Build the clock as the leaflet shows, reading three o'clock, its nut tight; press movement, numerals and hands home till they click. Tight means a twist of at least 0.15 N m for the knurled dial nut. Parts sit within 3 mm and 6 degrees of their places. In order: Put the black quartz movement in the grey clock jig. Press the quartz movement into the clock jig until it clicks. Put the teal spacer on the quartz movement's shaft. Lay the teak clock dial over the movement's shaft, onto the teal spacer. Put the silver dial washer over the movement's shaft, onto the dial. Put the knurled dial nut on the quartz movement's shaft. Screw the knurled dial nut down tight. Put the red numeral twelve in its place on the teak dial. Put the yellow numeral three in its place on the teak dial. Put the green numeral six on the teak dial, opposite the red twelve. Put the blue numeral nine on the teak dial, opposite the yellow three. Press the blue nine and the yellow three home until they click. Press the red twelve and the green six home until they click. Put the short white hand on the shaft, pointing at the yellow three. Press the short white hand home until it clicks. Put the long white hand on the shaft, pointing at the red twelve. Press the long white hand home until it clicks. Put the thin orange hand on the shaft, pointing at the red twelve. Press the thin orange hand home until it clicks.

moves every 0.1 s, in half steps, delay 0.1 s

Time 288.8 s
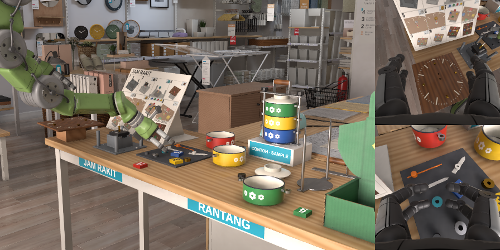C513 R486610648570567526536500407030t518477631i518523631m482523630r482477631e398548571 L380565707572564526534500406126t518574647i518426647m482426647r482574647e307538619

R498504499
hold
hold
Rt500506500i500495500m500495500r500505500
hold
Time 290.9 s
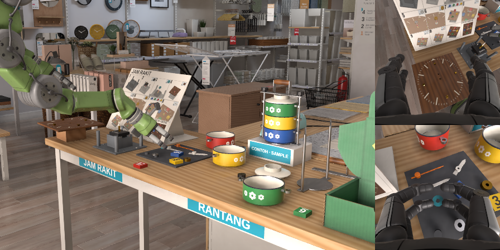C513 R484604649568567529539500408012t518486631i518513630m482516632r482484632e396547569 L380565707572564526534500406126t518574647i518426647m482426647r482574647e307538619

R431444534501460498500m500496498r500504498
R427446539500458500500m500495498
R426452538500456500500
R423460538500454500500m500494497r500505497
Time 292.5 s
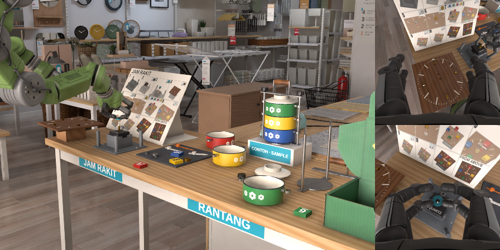C513 R438584672521567571596500471012t518486631i518514630m482516631r482484631e388544559 L380564706572564526534500406126t518574647i518426647m482426647r482574647e307538619

R501508498r500509495
R500518497m500490495
R500528497
R500530497r500510495
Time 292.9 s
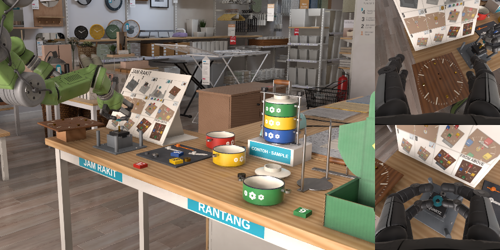C513 R438587672521567571596500471012t518486631i518514630m482516631r482484631e388545559 L380565707572564526534500406126t518574647i518426647m482426647r482574647e307538619

R500528497m500490494
R498520499m500489494
R498514499r500511494
hold
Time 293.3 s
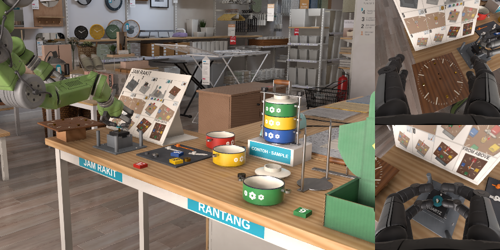C513 R438593672521567571596500471012t518486631i518514630m482516631r482484631e388546560 L380564707572564526534500406126t518574647i518426647m482426647r482574647e307538619

R500502497
Rm500488493r500512494
hold
hold
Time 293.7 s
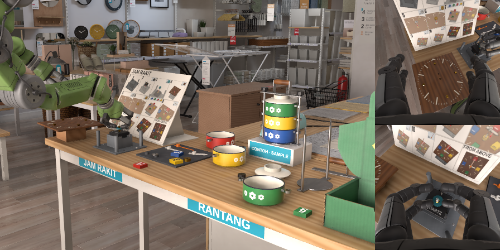C513 R438594672521567571596500471012t518486631i518514630m482516631r482484631e388546560 L380565707572564526534500406126t518574647i518426647m482426647r482574647e307538619

R498506499m500487493r500513493
R498514499
R500514497
R500512497r500514493
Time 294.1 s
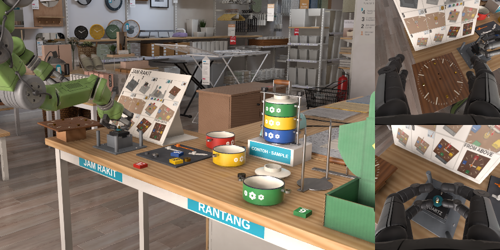C513 R438595672521567571596500471012t518486631i518514630m482516631r482484631e388547560 L380564707572564526534500406126t518574647i518426647m482426647r482574647e307538619

hold
Rm500486492
Rr500515492
hold
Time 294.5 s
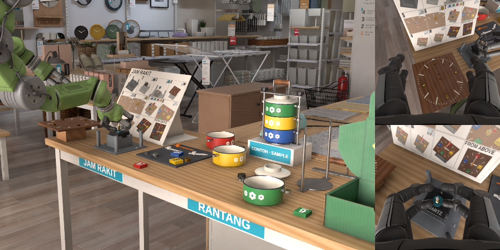C513 R438597672521567571596500471012t518486631i518514630m482516631r482484631e388547560 L380564706572564526534500406126t518574647i518426647m482426647r482574647e307538619

Rt500497500i500504500m500489492r500512492
Rt500491500i500509500m500495493r500506493
Rt500490500i500511500m500498494r500502494
Ri500508500m500499495r500500495
Rm500501497r500499497
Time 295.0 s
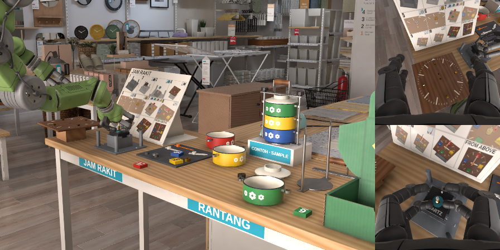C513 R438597672521567571596500471030t518477631i518523631m482517627r482483628e388547560 L380565707572564526534500406126t518574647i518426647m482426647r482574647e307538619

Rm500502499r500498499
Rm500504501r500496501
Rm500506504r500493504
Rm500506504r500494504
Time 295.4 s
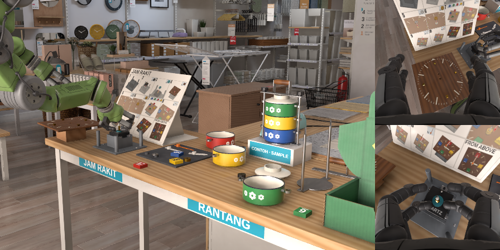C513 R438597672521567571596500471034t518475631i518525631m482519626r482481626e388547560 L380564706572564526534500406126t518574647i518426647m482426647r482574647e307538619

Rm500505503r500496503
hold
Rm500501501
Rr500498501
hold
Rr500498501
R500498500t500503500i500497500m500498501r500502501 L498500499t500497500i500503500m500503500r500497500
R500490500t500503499i500496499m500496499r500504499 L495502504497496498500t500492500i500509500m500509500r500491500
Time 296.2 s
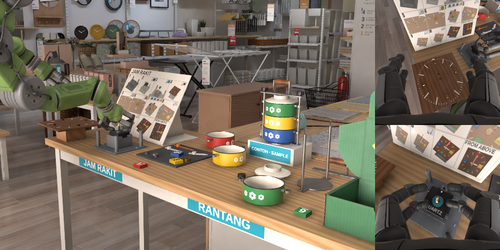C513 R438597672521567571596500471034t518475631i518525631m482525630r482475630e388547560 L380564706572564526534500406126t518574647i518426647m482426647r482574647e307538619

R501476498500498500500t500509496i500486494m500487494r500514494 L491506509493494493500t500488500i500512500m500512500r500488500
R511452491503488500500t500515493i500478488m500478488r500522488 L485510514488490489500t500490500i500511500m500511500r500489500
R523430485507478497500t500514493i500480489m500480489r500520489 L479512519485486487500t500492500i500511500m500511500r500489500
R533418482508472499500t500493504i500510506m500510506r500490506 L478512521486486485500t500494500i500511500m500511500r500489500
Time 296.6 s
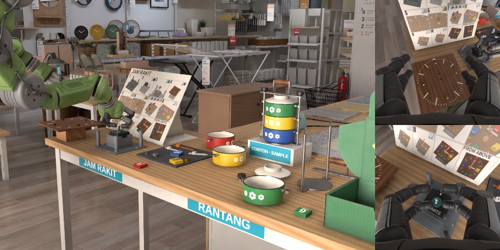C513 R439592671519566572597500475012t518485627i518512625m482512625r482488625e388546559 L378566709574562526538493408108t518562647i518438647m482438647r482562647e307538620

R537418480510470500500t500488506 L478514521485486484500t500495500i500511500m500511500r500489500
R538416481510470500500i500516508m500514507r500486507 L479516522483486486500t500494500i500511500m500511500r500489500
R537420483510470500500 L480514520483486486500t500493500i500511500m500511500r500489500
R529436484507476500500 L480514520483486486500t500492500i500511500m500511500r500489500
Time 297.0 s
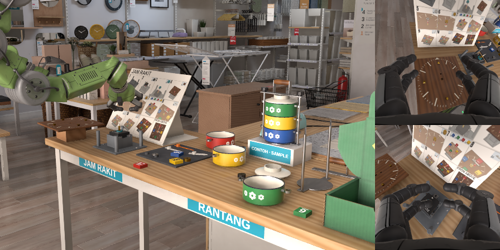C513 R447574668503561579600500496025t518479630i518520630m482520630r482480630e392543562 L374569714578557527546478414087t518555647i518451647m482451647r482549647e306539622

R521452488504482501500 L479516519483486486500t500491500i500512500m500512500r500488500
R510472493 L476514520483488486500t500491500i500512500m500512500r500488500
L476514517482488484500t500491500i500512500m500512500r500488500
L477512515482488484500t500491500i500512500m500512500r500488500
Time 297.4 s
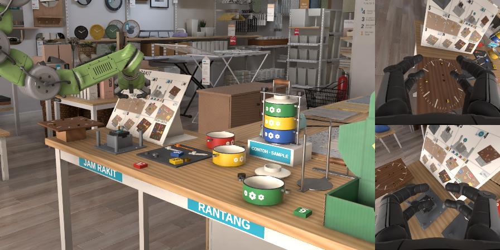C513 R451563665492558581600500510028t518478630i518522631m482522630r482478630e398540565 L370573718581552527551461423063t518544647i518465647m482465647r482535647e305540625

L478514514482488484500t500488500i500513500m500513500r500487500
L476514512482490484500t500488500i500508500m500508500r500492500
L476514510481490486500t500487500i500506500m500506500r500494500
L473514507482490487500t500487500i500504500m500504500r500496500
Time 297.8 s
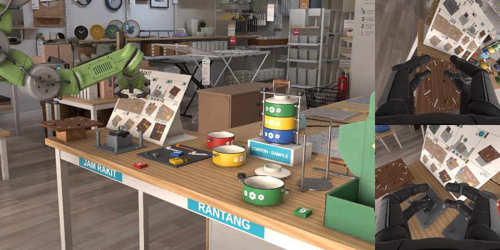C513 R451563665492558581600500510028t518478630i518522631m482522630r482478630e398540565 L365576722585545527551445434035t518530647i518479647m482479647r482521647e304540628

L472514505482490487500t500490497i500516495m500516495r500484495
L470512503483490486500t500498500i500502500m500502500r500498500
L470514501483492486500t500499500
L470514498481492486500i500494502m500494502r500506502
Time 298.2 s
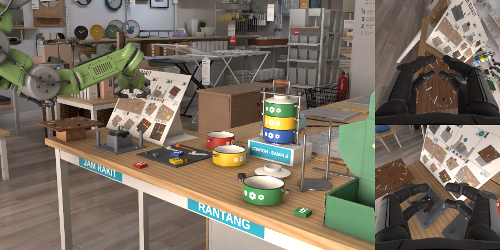C513 R451563665492558581600500510028t518478630i518522631m482522630r482478630e398540565 L359579724587540528549431446012t518517646i518489645m482489645r482511645e303541630

L468512497482492487500
L466514493482494487500t500499500
L465514490482494487500
L467514488482494487500
